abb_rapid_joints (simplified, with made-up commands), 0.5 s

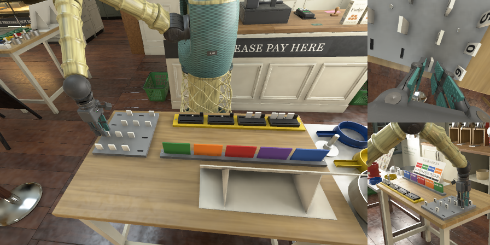R joints 147 46 0 99 -51 -51 106, 682 -562 856, -1 0 -100, 99 -12 -2, 23. Torso joints 544. Base. Camera 1239 -171 1408, -72 -2 -69, 2 100 -6
MoveAbsJ [146.6,45.9,0.5,99.4,-50.9,-51.5,105.8], v10, fine, tool0;
g_MoveTo 23.0;
Set_torso [544.4];
Set_base [0.0,0.0,0.0];

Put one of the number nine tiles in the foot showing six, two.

MoveAbsJ [145.8,46.1,0.6,99.5,-51.4,-50.6,106.1], v20, fine, tool0;
